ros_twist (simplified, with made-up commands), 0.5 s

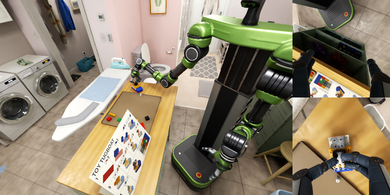R 285 -762 79, 3 -6 -100, -100 -4 -3, 11, tips 0 -17 130, 12 7 127, -12 14 131. L 360 211 105, 4 -40 -92, 56 77 -31, 126, tips 0 75 145, 12 -74 147, -12 -74 147. Base. Camera 787 325 880, -37 -66 -65, -84 54 -6

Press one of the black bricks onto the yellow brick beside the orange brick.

right_twist: {linear: {x: -0.001, y: 0.002, z: -0.026}, angular: {x: 0.00, y: 0.00, z: 0.00}}
right_gripper: {position: 0.000}
right_thumb: {thumb_x: 0.000, thumb_y: 0.000, thumb_z: 0.000}
right_index: {index_x: 0.000, index_y: 0.000, index_z: 0.000}
right_middle: {middle_x: 0.000, middle_y: 0.000, middle_z: 0.000}
left_twist: {linear: {x: 0.000, y: 0.001, z: 0.000}, angular: {x: 0.00, y: 0.00, z: 0.00}}
left_gripper: {position: 0.126}
left_thumb: {thumb_x: 0.000, thumb_y: 0.000, thumb_z: 0.000}
left_index: {index_x: 0.000, index_y: 0.000, index_z: 0.000}
left_middle: {middle_x: 0.000, middle_y: 0.000, middle_z: 0.000}
cmd_vel: {linear: {x: 0.000, y: 0.000}, angular: {z: 0.000}}
